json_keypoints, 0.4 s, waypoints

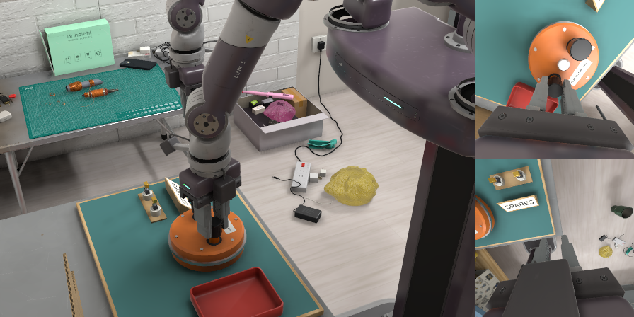R 394 -263 152, -1 0 -100, 1 -100 0, 26. L 459 17 94, 0 0 -100, -95 -32 1, 27. Base. Camera 717 758 755, -32 -77 -56, -92 39 -1
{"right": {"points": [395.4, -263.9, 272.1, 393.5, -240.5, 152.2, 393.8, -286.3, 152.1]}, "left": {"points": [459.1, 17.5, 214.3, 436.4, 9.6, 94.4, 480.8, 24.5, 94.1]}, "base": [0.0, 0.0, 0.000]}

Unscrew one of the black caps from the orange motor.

{"right": {"points": [395.3, -263.8, 272.2, 393.4, -240.5, 152.2, 393.7, -286.3, 152.1]}, "left": {"points": [459.0, 17.3, 215.5, 449.0, 1.8, 95.5, 470.7, 31.7, 95.5]}, "base": [0.0, 0.1, 0.000]}
